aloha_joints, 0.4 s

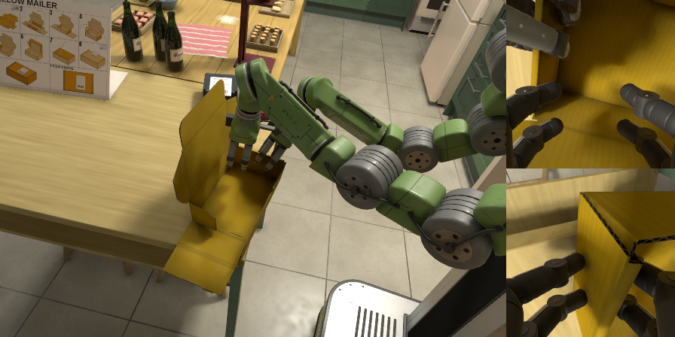R joints 0 -12 48 78 54 -109 -53, 565 -117 825, 38 32 -87, -10 95 31, 9, tips 18 -12 143, 18 14 143, -18 12 143, -18 -10 143. L joints -24 27 47 34 47 -125 -12, 613 -49 892, 11 -11 -99, -16 98 -13, 50, tips 18 33 146, 18 -33 146, -18 -33 146, -18 33 147. Torso joints 650. Base. Camera 401 626 1538, 18 -69 -70, -94 -33 9
[-0.410, 0.476, 0.826, 0.600, 0.828, -2.190, -0.206, 0.40, 0.018, 0.033, 0.146, 0.018, -0.033, 0.146, -0.018, -0.033, 0.146, -0.018, 0.033, 0.147, -0.001, -0.208, 0.832, 1.354, 0.939, -1.902, -0.927, 0.07, 0.018, -0.012, 0.143, 0.018, 0.014, 0.143, -0.018, 0.012, 0.143, -0.018, -0.010, 0.143, 0.650, 0.000, 0.000, 0.000]

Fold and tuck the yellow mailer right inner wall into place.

[-0.439, 0.575, 0.700, 0.559, 0.783, -2.092, -0.297, 0.40, 0.018, 0.033, 0.146, 0.018, -0.033, 0.146, -0.018, -0.034, 0.146, -0.018, 0.033, 0.147, 0.006, -0.191, 0.829, 1.337, 0.958, -1.910, -0.950, 0.06, 0.018, -0.011, 0.143, 0.017, 0.014, 0.143, -0.019, 0.001, 0.137, -0.019, -0.007, 0.142, 0.650, 0.000, 0.000, -0.001]
